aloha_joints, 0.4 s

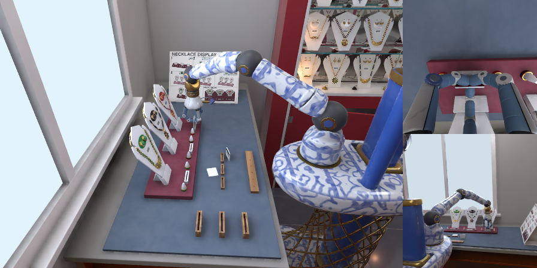R joints 23 59 -20 62 17 65 -100, 560 -321 921, -4 1 -100, 52 85 -2, 1, tips 0 -8 132, 6 2 132, -9 6 133. Torso joints 584. Base. Camera 458 824 1602, 5 -83 -55, -100 -6 -1
[0.393, 1.024, -0.343, 1.076, 0.305, 1.127, -1.745, 0.00, 0.000, -0.008, 0.132, 0.006, 0.002, 0.132, -0.009, 0.006, 0.133, 0.584, 0.000, 0.000, 0.000]

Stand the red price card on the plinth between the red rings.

[0.394, 1.032, -0.340, 1.079, 0.307, 1.115, -1.746, 0.00, 0.000, -0.001, 0.127, -0.005, -0.003, 0.124, 0.002, -0.001, 0.124, 0.584, 0.000, 0.000, 0.000]
